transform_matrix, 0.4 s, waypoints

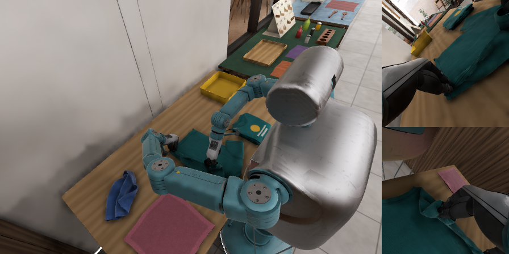R 327 41 883, 0 1 -100, -20 98 0, 0, tips 14 43 125, 22 49 125, 3 50 127. L 559 83 848, 0 1 -100, 0 100 1, 0, tips 14 -39 126, 21 -52 126, 4 -50 125. Base. Camera 57 464 1719, 45 -48 -75, -78 -62 -7
right matrix: -0.980 -0.201 0.002 0.327 -0.201 0.979 0.005 0.041 -0.003 0.005 -1.000 0.883; gripper: 0.000; thumb: 0.014 0.043 0.125; index: 0.022 0.049 0.125; middle: 0.003 0.050 0.127
left matrix: -1.000 0.004 -0.003 0.559 0.004 1.000 0.006 0.083 0.003 0.006 -1.000 0.848; gripper: 0.000; thumb: 0.014 -0.039 0.126; index: 0.021 -0.052 0.126; middle: 0.004 -0.050 0.125
base: 0.000 0.000 0.000

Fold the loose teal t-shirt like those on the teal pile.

right matrix: -0.960 -0.278 -0.003 0.327 -0.278 0.961 0.001 0.016 0.002 0.002 -1.000 0.856; thumb: 0.019 0.076 0.110; index: 0.019 0.029 0.115; middle: 0.005 0.038 0.119
left matrix: -1.000 0.004 -0.002 0.559 0.004 1.000 0.006 0.075 0.002 0.006 -1.000 0.838; thumb: 0.019 -0.074 0.110; index: 0.018 -0.030 0.115; middle: 0.005 -0.041 0.120
